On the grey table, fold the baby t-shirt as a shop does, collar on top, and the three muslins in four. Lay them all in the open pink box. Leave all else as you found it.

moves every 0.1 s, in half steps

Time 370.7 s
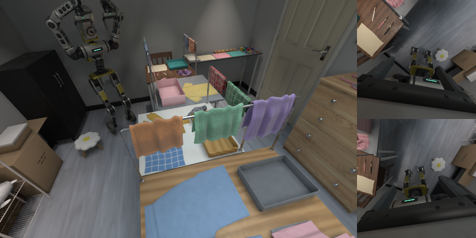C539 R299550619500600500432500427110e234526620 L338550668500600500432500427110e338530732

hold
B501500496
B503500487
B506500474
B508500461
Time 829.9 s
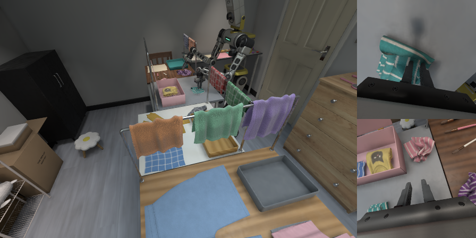C539 R502657665444582488480500598025e588653694 L546698618500600499589500545018e609653585

L505502503500500500497
hold
L504500502500500500497
L504500502
L502500501500500500497
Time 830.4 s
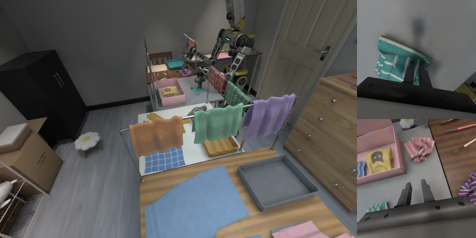C539 R502657665444582488480500598025e588653694 L547698619500600499589500545012e610653585

hold
L500500500500500500497
hold
hold
L500496500
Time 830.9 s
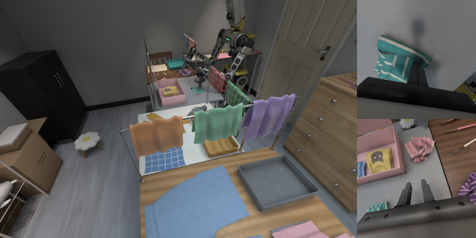C539 R502657665444582488480500598025e588653694 L547698619500600499589500545000e610653585

L499490497500498500500
L497482496500494500500
L496478498500492500500
L496478500500492500500
L496480498500494500500
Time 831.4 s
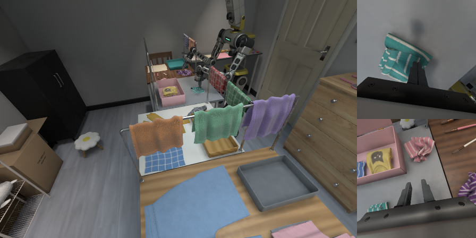C539 R502657665444582488480500598025e588653694 L546693618500600499587500550000e609653585

L498482499500494500500
L498486499
L498492499500498500500
hold
hold
L500500500500500500525
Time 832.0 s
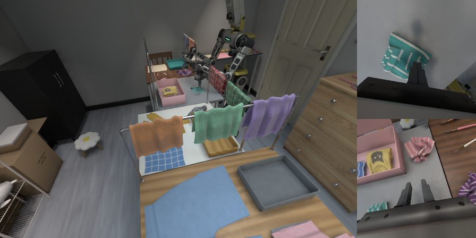C539 R502657665444582488480500598025e588653694 L546690618500600500585500552000e608652586

hold
hold
hold
L500502500
L500504500500504500500
L502506501500506500500
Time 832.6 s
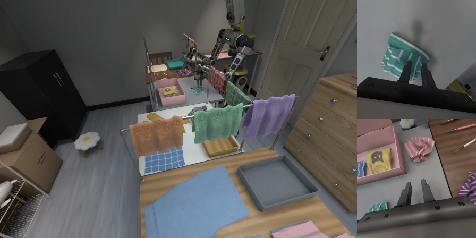C539 R502657665444582488480500598025e588653694 L546691618500600500586500551025e608652586

L502510501500508500500
L501516503500510500500
L499518502500510500500
L500518500
L500518500500502500500
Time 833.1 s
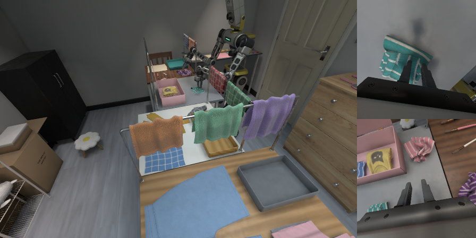C539 R502657665444582488480500598025e588653694 L546695618500600499589500545025e608652585

L502520501
L502516501
L500512500
hold
L500502500
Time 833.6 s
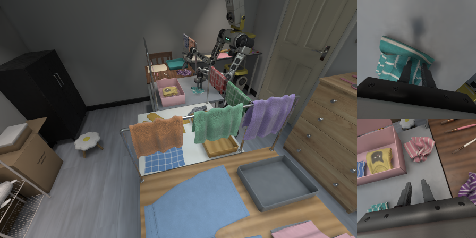C539 R502657665444582488480500598025e588653694 L546699618500600499590500545025e609653585

hold
hold
L500502500500500500497
L500504500
L500504500500500500497
hold
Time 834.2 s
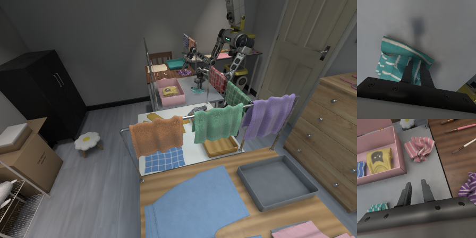C539 R502657665444582488480500598025e588653694 L546699618500600499590500545019e609653585

L503502499500500500497
hold
L500504500500500500497
hold
L500502500500500500497
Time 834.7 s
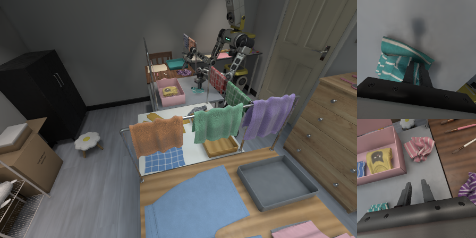C539 R502657665444582488480500598025e588653694 L546699618500600499590501545014e609653585

hold
L500504500500500500497
hold
L500502500501500498497
hold
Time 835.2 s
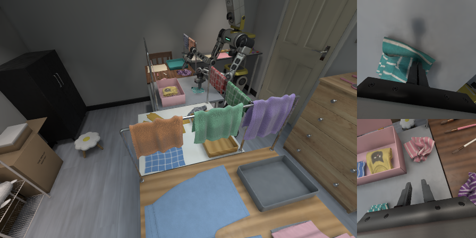C539 R502657665444582488480500598025e588653694 L546699618500600500590500544002e609653585

hold
hold
L500496500500498500500
L499488497500494500500
L496474496500488500500
L494464495500482500500
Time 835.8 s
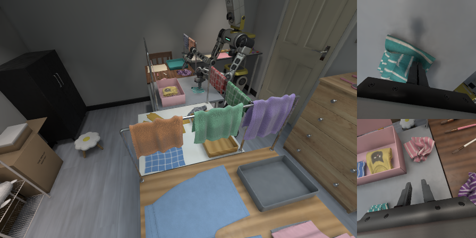C539 R502657665444582488480500598025e588653694 L546696618500600500587500549002e609653585

L493466492499478502500
L490470488499474502500
L489476486499472502500
L488480485499472502500
L488484485499472502500
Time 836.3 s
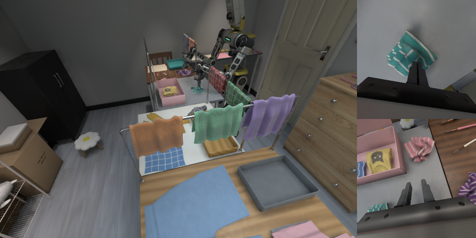C539 R502657665444582488480500598025e588653694 L543688614499600499573502569002e607652586

L489488486501472503500
L491492487502472501500
L489492486500472500500
L489492486499472502500
L489494486499472502500
